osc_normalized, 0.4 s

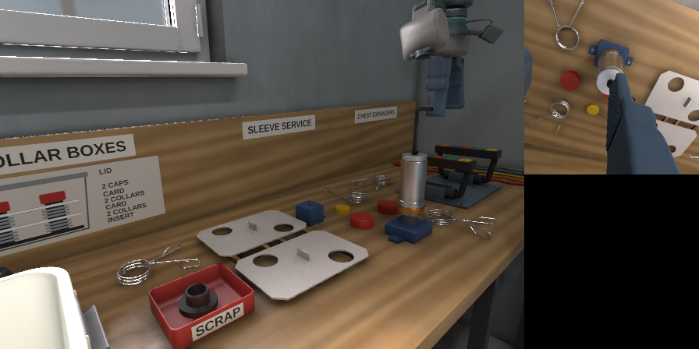R 419 -148 1054, 1 0 -100, 31 95 0, 72. Camera 360 553 1099, 55 -80 -25, -83 -56 -4

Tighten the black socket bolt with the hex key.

[0.304, 0.029, -0.008, 0.005, 0.007, 0.163, -0.60]
